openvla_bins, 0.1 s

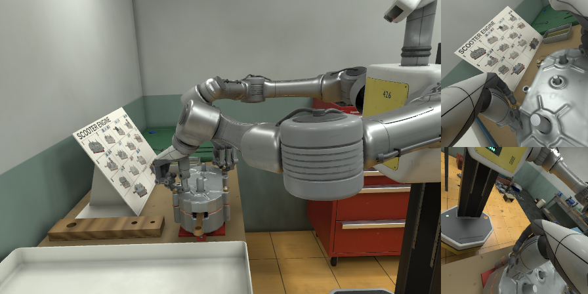R 11 69 958, 2 96 29, 67 20 -72, 4, tips 17 36 122, 18 65 124, 7 47 80, -11 44 71. L -118 117 819, 5 96 29, 81 13 -57, 3, tips 17 -37 122, 19 -66 125, 7 -47 80, -10 -43 71. Base. Camera 1243, -4 -95 -30

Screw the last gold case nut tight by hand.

128 128 128 127 95 117 1 128 129 128 128 127 128 128 128 128 128 128 128 128 128 128 126 93 118 1 128 127 128 128 128 128 128 128 128 128 128 128 128 128 128
